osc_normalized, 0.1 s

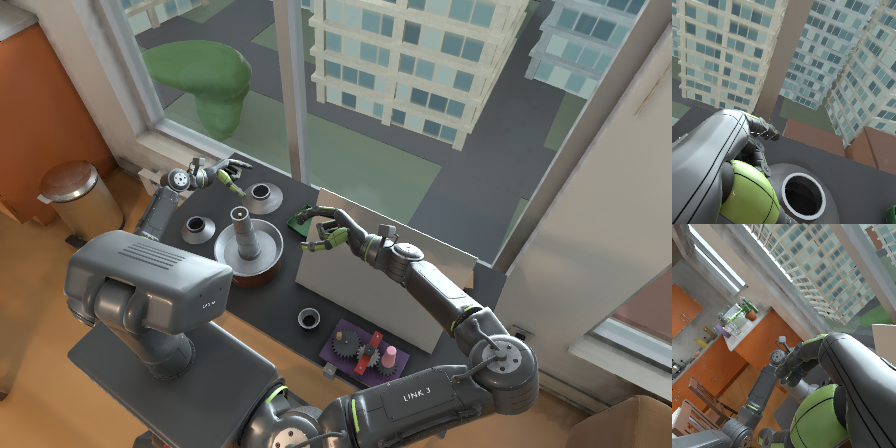R 379 23 350, -63 76 -16, 77 64 4, 50, tips 15 14 124, 24 80 125, 6 79 125, -10 40 66, -21 39 60. L 584 411 81, 41 -71 -57, -87 -50 0, 71, tips 15 12 123, 15 -105 124, 6 -44 74, -10 -40 66, -22 -39 60. Base. Camera -33 -321 1111, 50 32 -81, 55 -84 1

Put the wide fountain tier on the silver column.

[0.000, 0.000, 0.000, 0.000, 0.000, 0.000, -0.06, 0.000, 0.000, 0.000, 0.000, 0.000, 0.000, 0.000, 0.000, 0.000, 0.000, 0.000, 0.000, 0.000, 0.000, 0.000, 0.013, -0.025, -0.041, 0.000, 0.000, 0.000, -0.30, 0.000, -0.064, 0.010, -0.004, 0.066, 0.009, 0.000, 0.000, 0.000, 0.000, 0.000, 0.000, 0.000, 0.000, 0.000, 0.000, 0.000, 0.000]
